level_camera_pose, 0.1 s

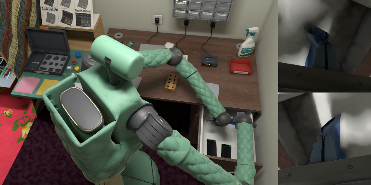R 604 1588 894, 10 83 54, -15 55 -82, 3. L 478 1588 917, 9 83 55, 14 -55 82, 2. Base. Camera 1673, -4 81 59, 100 5 0
R651897474510583554485555418003 L620897479509583555514445582002 B500500500

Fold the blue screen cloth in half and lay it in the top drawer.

R651898472510584553485554417006 L619898477509584553515446583000
